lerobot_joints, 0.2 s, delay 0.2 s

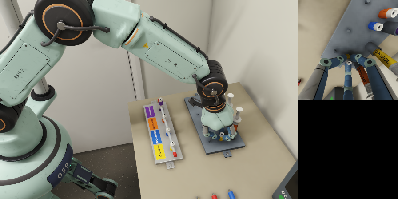R joints -15 35 88 -1 34 -14, 578 167 38, 23 9 -97, 85 47 24, 11, tips 0 -13 147, 11 7 148, -13 7 147. Torso joints 255. Base. Camera 517 -303 650, -24 67 -70, 96 25 -9
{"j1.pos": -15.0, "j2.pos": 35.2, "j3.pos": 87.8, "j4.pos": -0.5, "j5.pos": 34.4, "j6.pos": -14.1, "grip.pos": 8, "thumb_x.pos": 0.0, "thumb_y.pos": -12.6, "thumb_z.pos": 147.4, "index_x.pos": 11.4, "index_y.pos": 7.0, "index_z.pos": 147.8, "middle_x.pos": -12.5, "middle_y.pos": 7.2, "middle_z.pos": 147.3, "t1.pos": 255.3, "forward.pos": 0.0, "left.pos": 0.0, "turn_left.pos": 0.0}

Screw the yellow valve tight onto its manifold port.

{"j1.pos": -14.7, "j2.pos": 32.3, "j3.pos": 87.2, "j4.pos": 0.6, "j5.pos": 39.9, "j6.pos": -27.8, "grip.pos": 0, "thumb_x.pos": 0.0, "thumb_y.pos": -5.6, "thumb_z.pos": 142.4, "index_x.pos": 1.3, "index_y.pos": 0.7, "index_z.pos": 141.9, "middle_x.pos": -3.6, "middle_y.pos": 2.6, "middle_z.pos": 142.5, "t1.pos": 255.3, "forward.pos": 0.0, "left.pos": 0.0, "turn_left.pos": 0.0}
